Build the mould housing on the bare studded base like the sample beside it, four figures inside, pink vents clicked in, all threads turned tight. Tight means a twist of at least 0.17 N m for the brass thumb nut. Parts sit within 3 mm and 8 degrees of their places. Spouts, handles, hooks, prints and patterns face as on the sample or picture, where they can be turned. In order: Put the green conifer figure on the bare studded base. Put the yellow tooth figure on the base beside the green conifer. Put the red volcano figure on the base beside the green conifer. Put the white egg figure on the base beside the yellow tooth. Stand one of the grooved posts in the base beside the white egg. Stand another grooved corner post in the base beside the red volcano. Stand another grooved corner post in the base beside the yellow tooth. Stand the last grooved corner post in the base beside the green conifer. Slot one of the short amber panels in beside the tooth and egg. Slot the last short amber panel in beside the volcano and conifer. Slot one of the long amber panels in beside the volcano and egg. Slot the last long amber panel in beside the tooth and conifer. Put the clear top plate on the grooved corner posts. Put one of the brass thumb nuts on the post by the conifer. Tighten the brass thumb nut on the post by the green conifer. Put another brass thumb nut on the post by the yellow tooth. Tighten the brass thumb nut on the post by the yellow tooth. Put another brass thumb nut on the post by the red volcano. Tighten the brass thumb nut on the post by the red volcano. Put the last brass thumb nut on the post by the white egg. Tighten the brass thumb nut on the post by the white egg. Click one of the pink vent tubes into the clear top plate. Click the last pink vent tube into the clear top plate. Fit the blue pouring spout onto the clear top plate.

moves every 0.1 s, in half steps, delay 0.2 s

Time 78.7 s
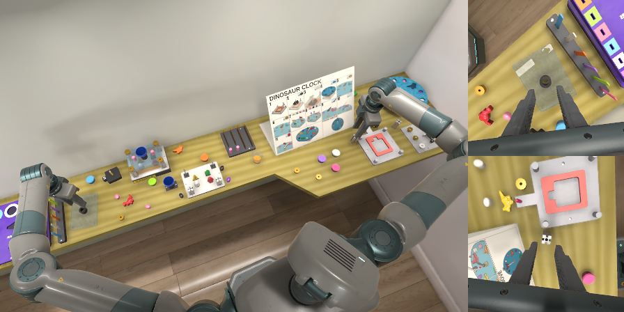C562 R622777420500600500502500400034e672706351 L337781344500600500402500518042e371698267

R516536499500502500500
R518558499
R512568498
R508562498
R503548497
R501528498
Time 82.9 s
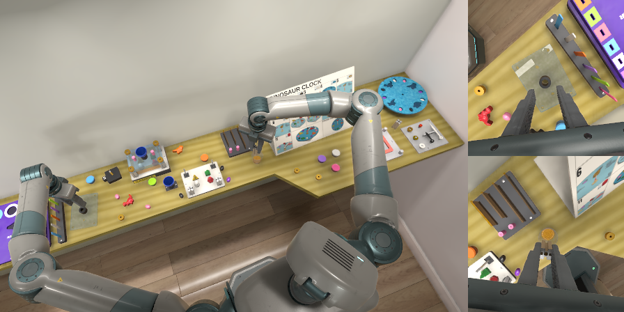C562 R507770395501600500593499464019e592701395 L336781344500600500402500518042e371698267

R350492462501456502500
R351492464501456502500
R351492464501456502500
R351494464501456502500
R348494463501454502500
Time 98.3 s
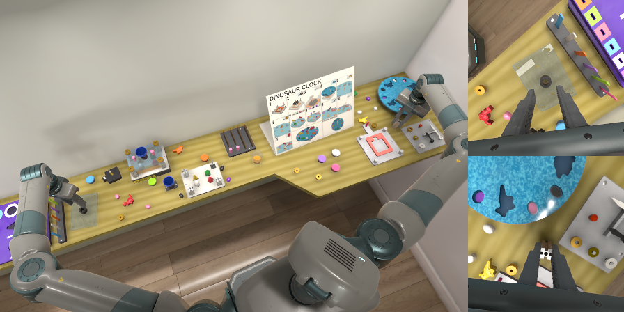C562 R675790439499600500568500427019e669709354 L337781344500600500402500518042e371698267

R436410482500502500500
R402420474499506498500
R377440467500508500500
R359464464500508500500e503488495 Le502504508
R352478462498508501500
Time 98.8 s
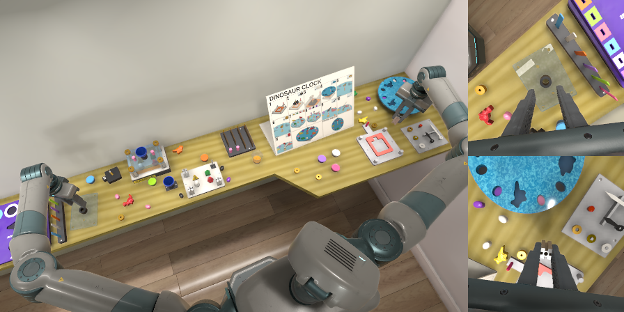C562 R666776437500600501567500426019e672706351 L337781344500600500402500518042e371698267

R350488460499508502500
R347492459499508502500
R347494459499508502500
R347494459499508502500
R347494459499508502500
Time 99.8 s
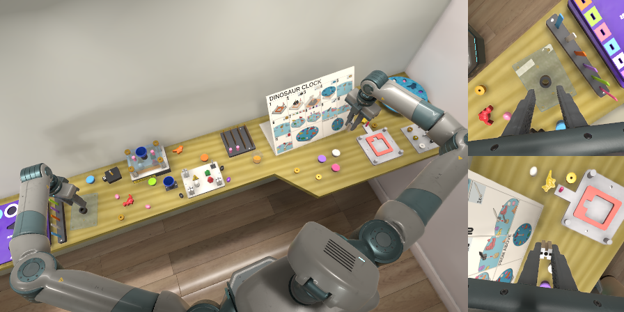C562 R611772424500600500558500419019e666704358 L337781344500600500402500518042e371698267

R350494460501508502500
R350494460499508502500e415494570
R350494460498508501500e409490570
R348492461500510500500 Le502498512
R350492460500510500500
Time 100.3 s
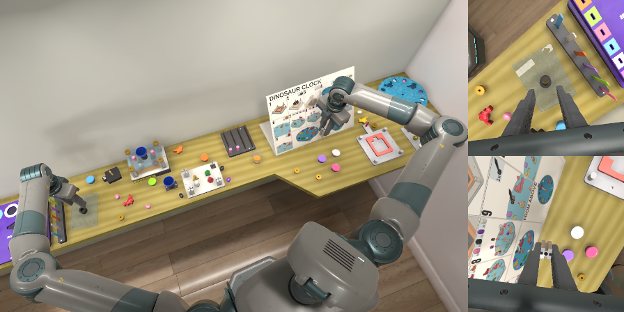C562 R579771416500600500554500416019e650703373 L337781344500600500402500518042e371698267

R348492461501508502500
R350494460501508502500
R350494460501508502500
R350494460501508502500
R350494460501508502500
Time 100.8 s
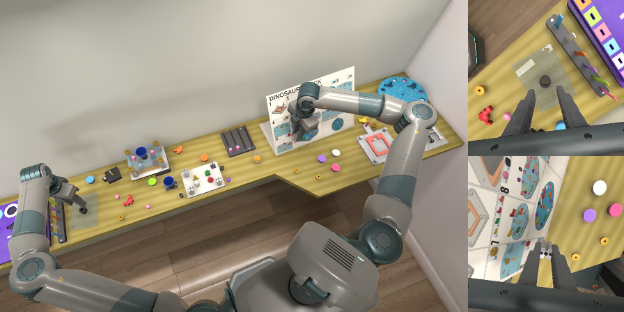C562 R553770410500600500549500413019e634701383 L336781344500600500402500518042e371698267

R350494460500508500500
R350492462500508500500
R350492462501508502500
R350494462501508502500
R350494460501510502500e352492510
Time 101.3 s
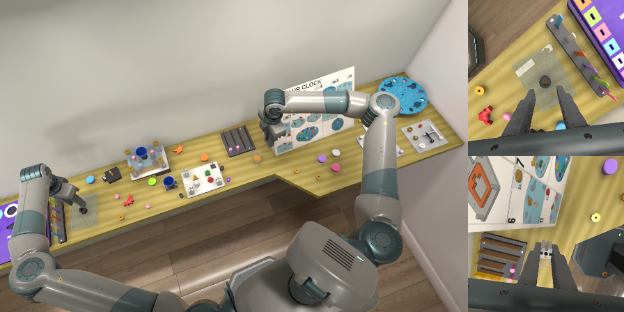C562 R524769403501600500544500410019e608701392 L336781344500600500402500518042e371698267

R352494460501510502500e348496503
R352492462501508502500e348496495
R352492462501508502500e347500486
R352494462501508502500e349496478
R357498464501508502500e357498471
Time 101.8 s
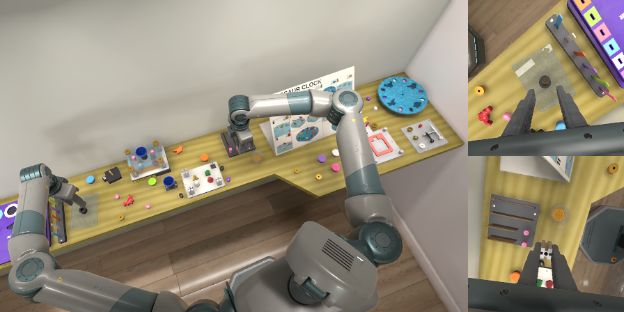C562 R495768397500600500538499408019e580700395 L336781344500600500402500518042e371697267

R386508470e385508473
R420520479501504502500
R459522488
hold
hold
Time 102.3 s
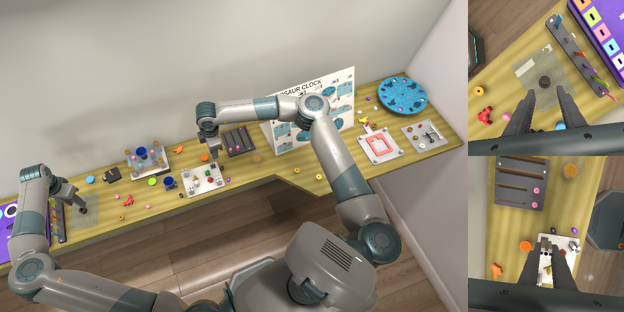C562 R468770390500600499534499406019e553701390 L336781344500600500402500518042e371697267

hold
hold
R501498498
hold
hold
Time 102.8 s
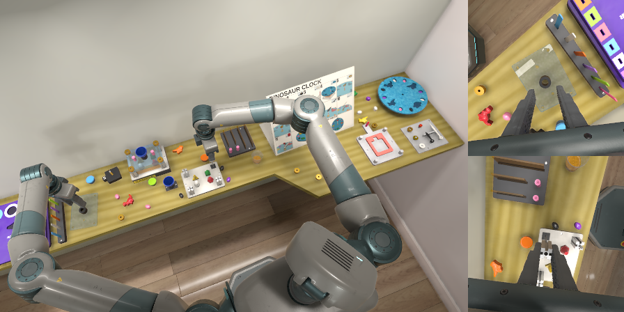C562 R467771390500600499534500406019e553702390 L336781344500600500402500518042e371698267

R506498498
hold
R506498498
R506498498
hold
R504498499
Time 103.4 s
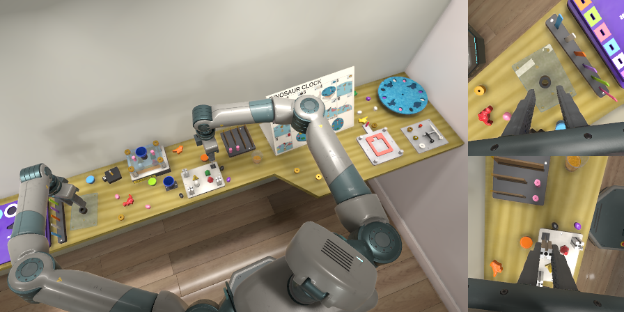C562 R467771390500600499534500406019e553702390 L336781344500600500402500518042e371698267

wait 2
R502500499502500499500
R502502499
R502506499
R502508499
R504512499
R504512499
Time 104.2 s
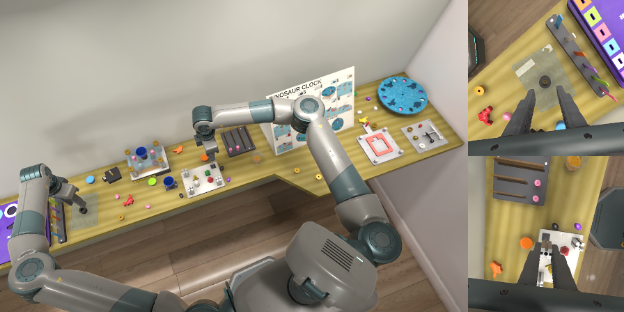C562 R467772390500600500534500406019e553702390 L336781344500600500402500518042e371698267

hold
hold
hold
hold
R502516499
R502536499
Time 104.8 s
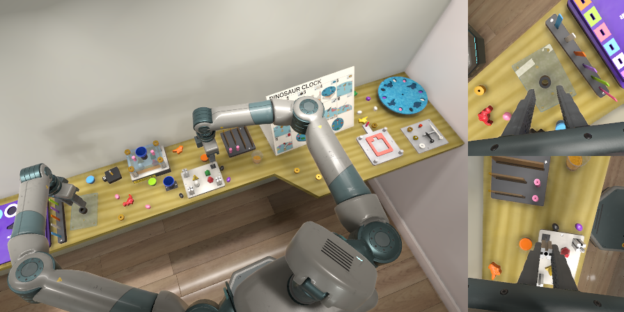C562 R467774390500600500534500406019e553703390 L336781344500600500402500518042e371698267

R502558499
R504566499
R503558497
R504542499501502502500
R504528499
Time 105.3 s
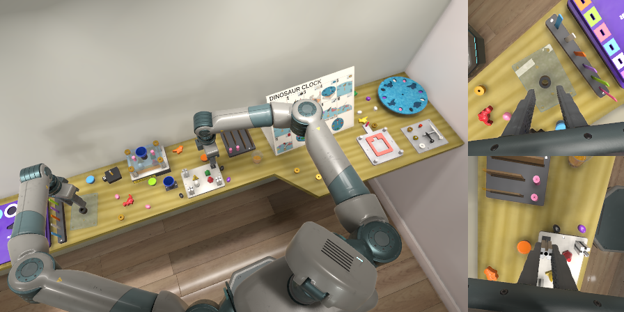C562 R467781390500600500534500406019e552707390 L336781344500600500402500518042e371698267

R502520499
R502516499
R502514499
hold
hold
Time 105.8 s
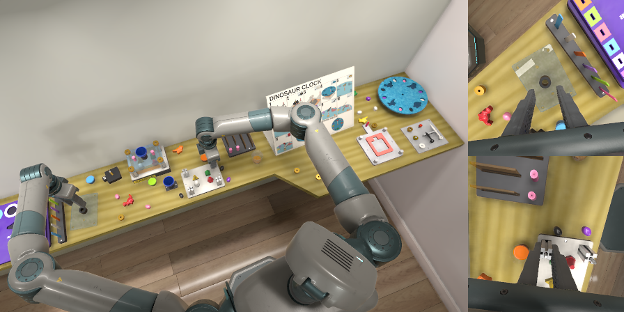C562 R467788390500600500533500406019e553712390 L336781344500600500402500518042e371698267

hold
R503500497
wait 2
R504498499500500500510
R502498499500500500509
R502496499
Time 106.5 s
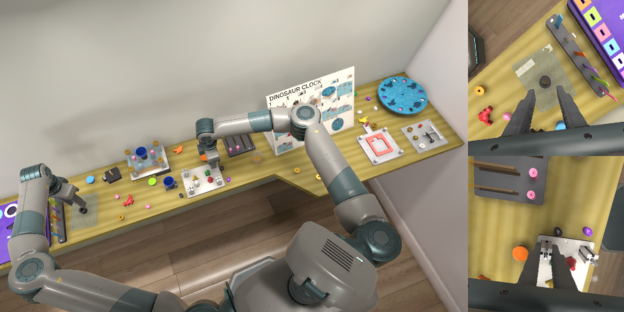C562 R467789390499600500533500406022e553712390 L336781344500600500402500518042e371698267

R502492499
R502474499
R504454499500498500500
R507434504500492500500
R511426507500484500500
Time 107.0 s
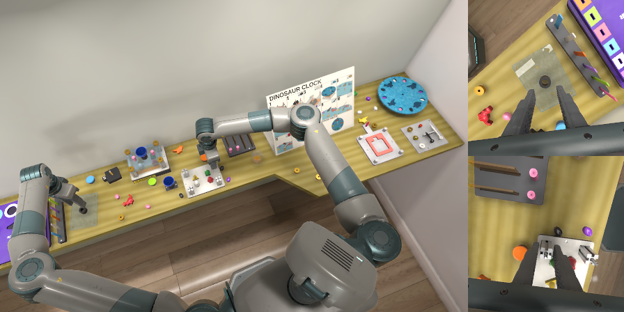C562 R467788390500600500533500406028e553711390 L336781344500600500402500518042e371698267

R517442516500472500500
R524466522500462500500
R527486527500454500500
R528496529500450500500
R528500531500448500500
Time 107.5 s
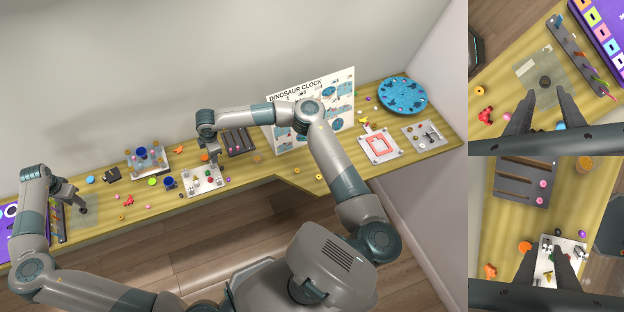C562 R469777393500600500547500412028e556705391 L336781344500600500402500518042e371698267

R526502532500448500500
R526502532500448500500
R525502534500448500500
R523502535500448500500
R521502535500448500500
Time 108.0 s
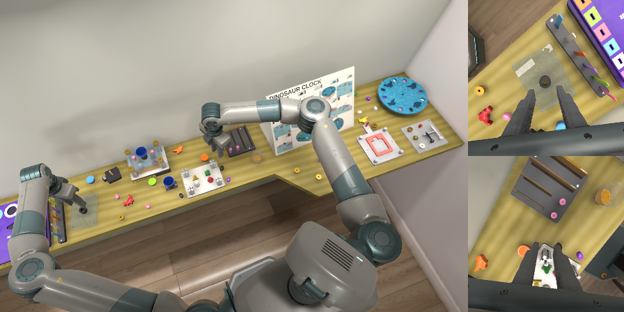C562 R474778399500600500574500433028e560706392 L336781344500600500402500518042e371698267

R519502536500448500500
R518502536500448500500
R518502536500448500500
R516502537502448499500
R516502537502448499500
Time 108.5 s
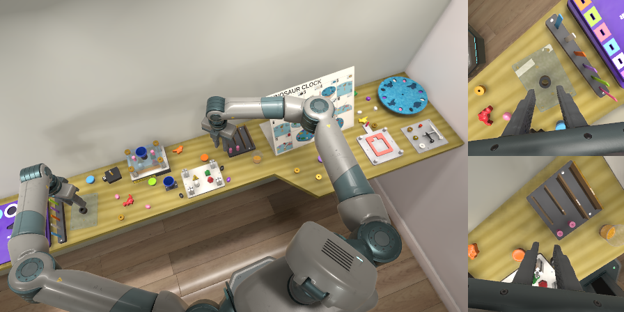C562 R478779406500600500592500462028e562707393 L336781344500600500402500518042e371698267

R514502538502448499500
R512502538500448500500
R510502539500448500500
R510502539500448500500
R510502539500448500500
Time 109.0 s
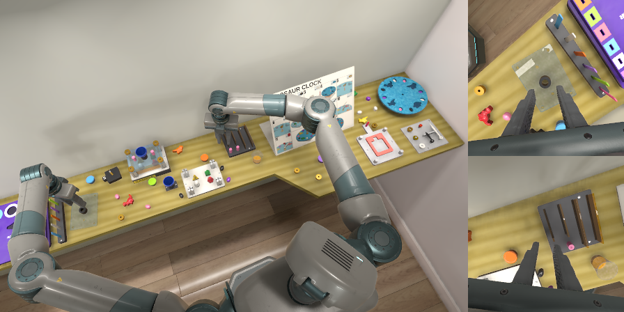C562 R480779413500600500600500495028e563707393 L336781344500600500402500518042e371698267

R508502539500450500500
R507502536501454502500
R506502525501466502500
hold
hold
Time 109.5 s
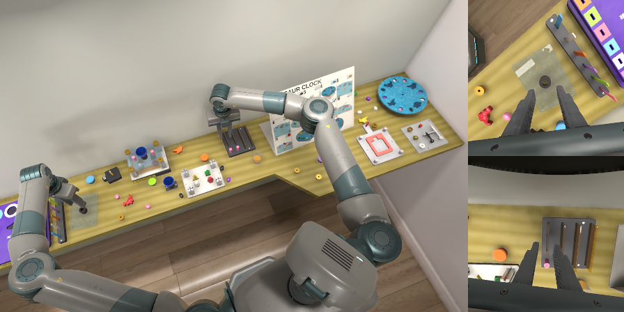C562 R481780420500600500597500525028e562707392 L336781344500600500402500518042e371698267

hold
hold
hold
R501512498502500499489
R501526498
R501540498
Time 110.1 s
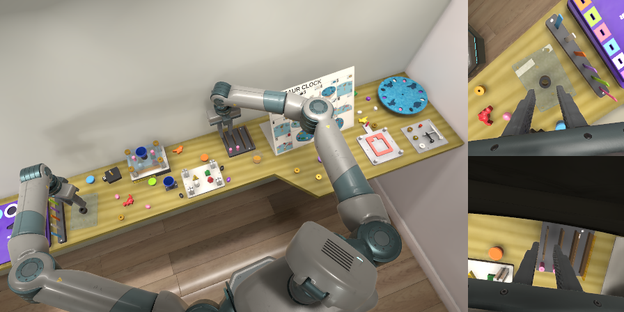C562 R481780422500600500594500534027e562708392 L336781344500600500402500518042e371698267

R502546499
R502542499
R502532499500500500500
R501520498
hold
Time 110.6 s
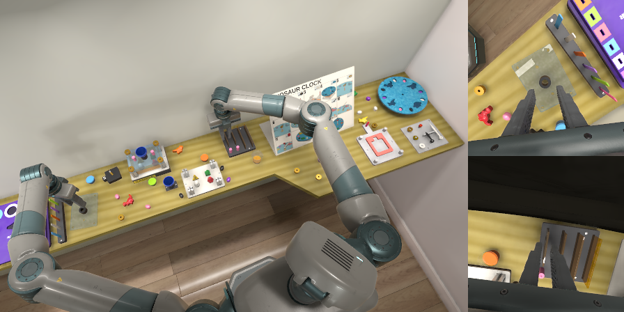C562 R481788422500600500594500534017e561712392 L336781344500600500402500518042e371698267

hold
hold
hold
R504498499500500500483
R506498498
hold
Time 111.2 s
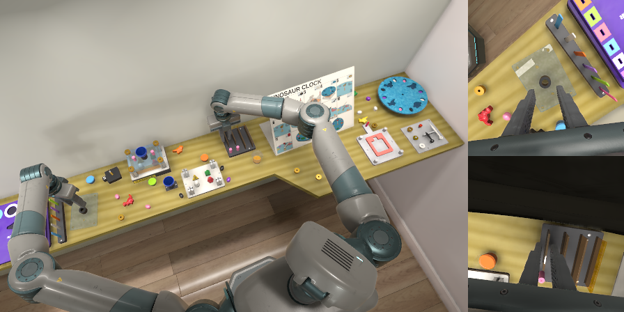C562 R481790422500600500594500534017e561713392 L336781344500600500402500518042e371698267

R504498499
R502496499
R502490499
R502474499
R501454498
R496424489
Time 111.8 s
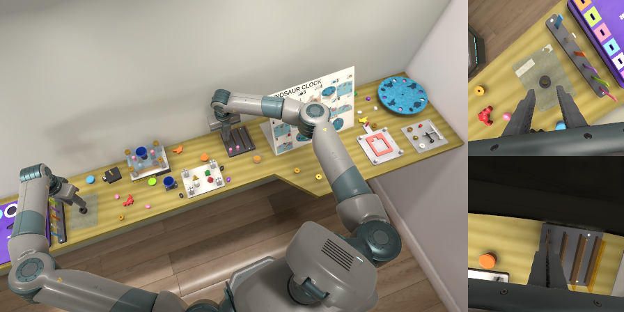C562 R481789422500600500594499534002e561712392 L336781344500600500402500518042e371698267

R490402476
R476396451
R462406424
R445434398
R436460381
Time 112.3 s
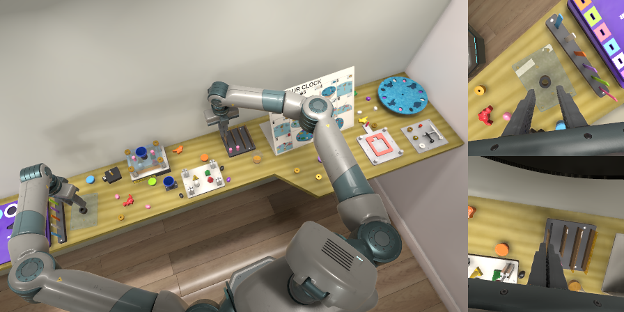C562 R479775418500600501594500534002e561706392 L336781344500600500402500518042e371698267

R430480375
R427492372
R423496373
R419498372e419496466
R414498376
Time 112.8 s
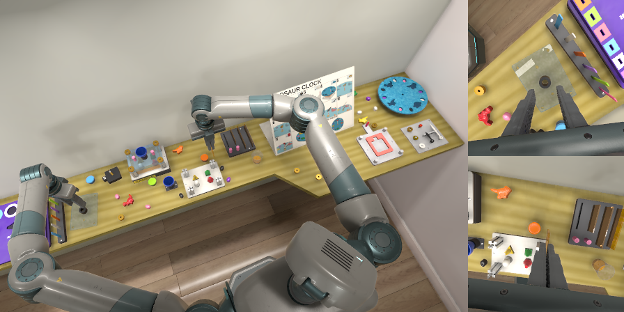C562 R464768394501600501594499534002e549701389 L336781344500600500402500518042e371698267

R410500383
R411510402
R418524423
R443540451
R468546472
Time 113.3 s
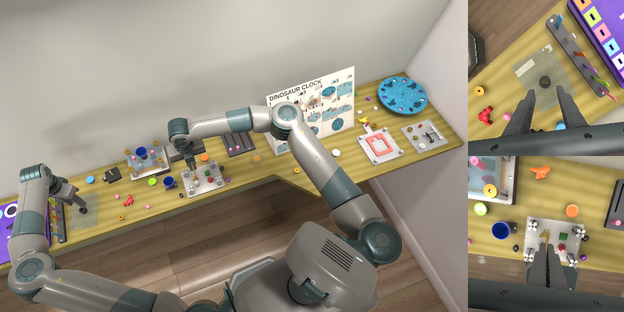C562 R447770373501600500594499534002e531701380 L336781344500600500402500518042e371697267

R488538489
hold
hold
hold
hold
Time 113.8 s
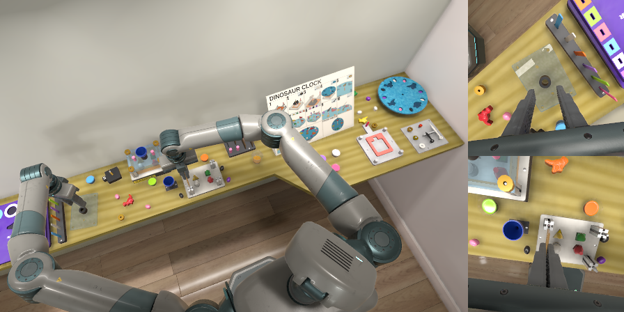C562 R442776370500600500594500534002e527705378 L336781344500600500402500518042e371697267

hold
R504500499
R504502499
R504506499501500502500
R504508499
R504510499
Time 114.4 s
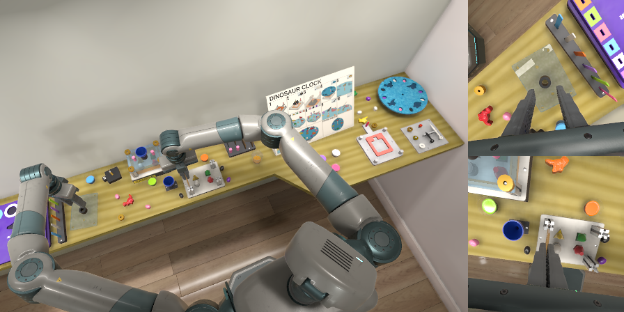C562 R442777370500600500594500534002e527705378 L336781344500600500402500518042e371697267

R504512499
hold
hold
hold
hold
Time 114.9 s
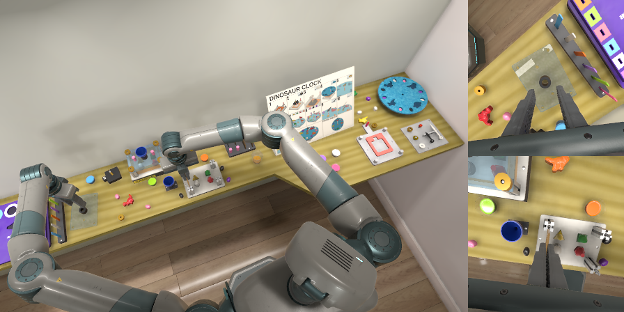C562 R442779370500600500594500534002e528706378 L336781344500600500402500518042e371697267

R501516498
R501534498
R502548499
R504550499
R504540499
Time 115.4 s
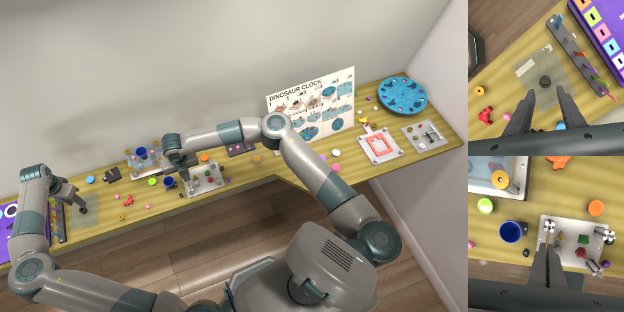C562 R442782370500600500594500534002e527707378 L336781344500600500402500518042e371697267

R504528499
hold
hold
hold
hold
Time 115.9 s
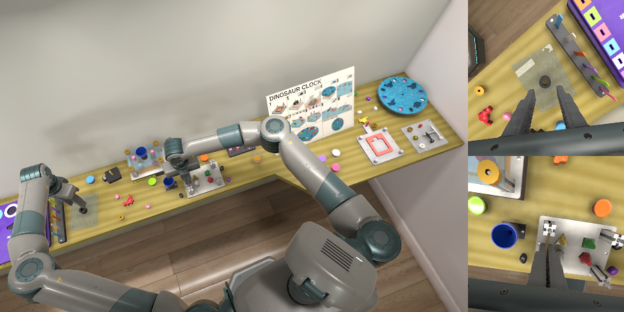C562 R442789370500600500594500534002e527712378 L336781344500600500402500518042e371697267

hold
R502498499500500500511
hold
R502496499
R503492497
R503476497
R506454500
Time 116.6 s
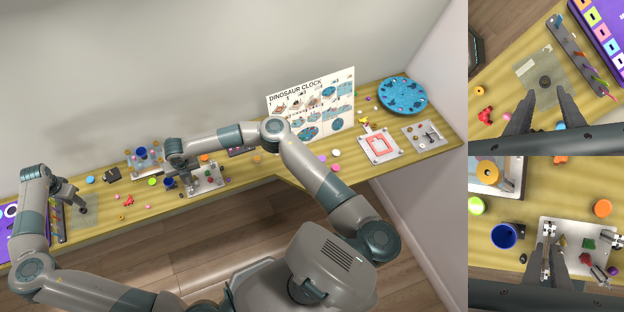C562 R442789370500600500594500534013e527712378 L336781344500600500402500518042e371697267

R516426512
R533410525
R561424550
R586450570
R602476586
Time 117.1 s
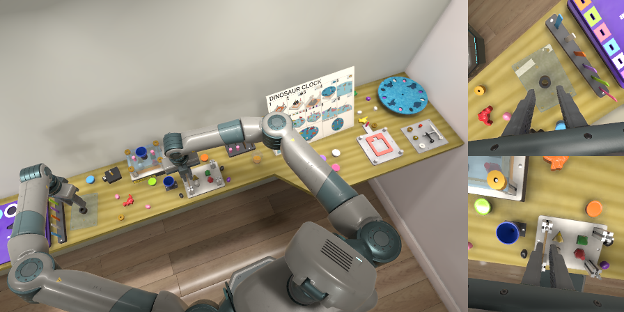C562 R445778372500600501594500534013e531705381 L336781344500600500402500518042e371697267

R607490595
R605496602
R601496605
R598498608
R597498610
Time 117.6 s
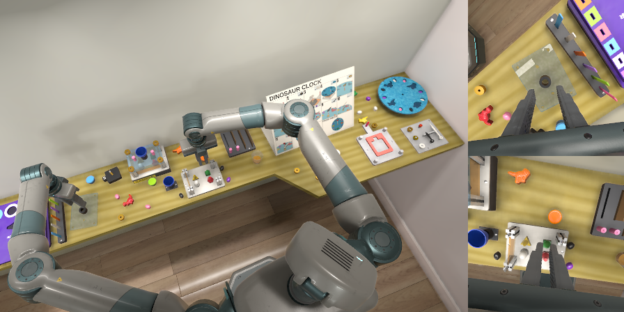C562 R463774389499600500594500534013e551703389 L336781344500600500402500518042e371697267

R592498614
R588500617
R582506617
R574516611
R556528587
